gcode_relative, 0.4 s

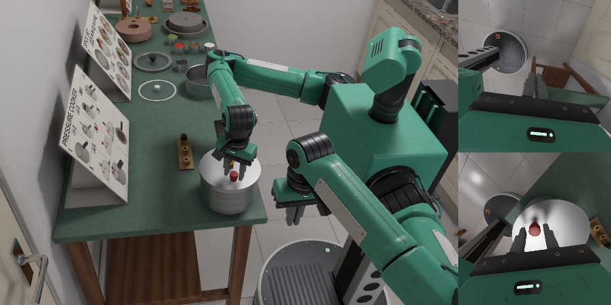R 438 -34 1009, -1 0 -100, 84 -54 -1, 36. L 353 251 1142, -1 0 -100, 100 4 -1, 5. Camera 622 800 1874, -14 -72 -68, -99 14 6

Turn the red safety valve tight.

T1 G91 G1 X-0.5 Y-0.7 Z-0.1 A-0.1 B0.1 C0.4 S20.3
T2 G91 G1 X0.0 Y0.0 Z0.0 A0.0 B0.0 C0.0 S7.3
